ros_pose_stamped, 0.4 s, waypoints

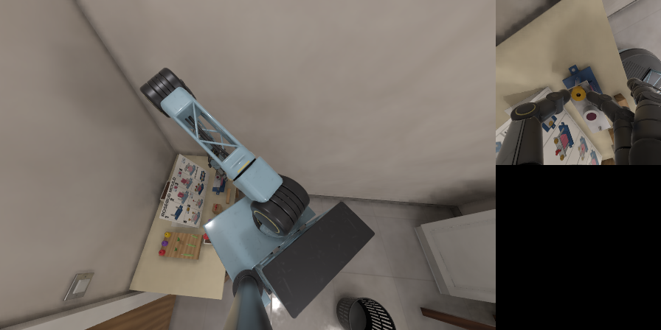R 593 3 112, -1 1 -100, -94 -33 0, 28, tips 0 -26 175, 30 95 176, 0 25 178, -30 94 177. Base. Camera -5 165 1181, 41 -29 -86, -58 -82 0
pose: {position: {x: 0.5935, y: 0.0026, z: 0.1122}, orientation: {x: -0.815, y: 0.580, z: 0.005, w: 0.000}}
gripper: {position: 0.0276}
thumb: {thumb_x: 0.0000, thumb_y: -0.0262, thumb_z: 0.1750}
index: {index_x: 0.0303, index_y: 0.0946, index_z: 0.1760}
middle: {middle_x: 0.0000, middle_y: 0.0247, middle_z: 0.1780}
ring: {ring_x: -0.0303, ring_y: 0.0943, ring_z: 0.1767}
base: {forward: 0.0000, left: 0.0000, turn_left: 0.000}

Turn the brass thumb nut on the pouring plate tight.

pose: {position: {x: 0.5934, y: 0.0022, z: 0.1122}, orientation: {x: -0.914, y: 0.406, z: 0.004, w: 0.001}}
gripper: {position: 0.0315}
thumb: {thumb_x: 0.0000, thumb_y: -0.0285, thumb_z: 0.1760}
index: {index_x: 0.0303, index_y: 0.1199, index_z: 0.1611}
middle: {middle_x: 0.0000, middle_y: 0.0264, middle_z: 0.1780}
ring: {ring_x: -0.0303, ring_y: 0.1207, ring_z: 0.1608}
base: {forward: 0.0002, left: 0.0000, turn_left: 0.000}
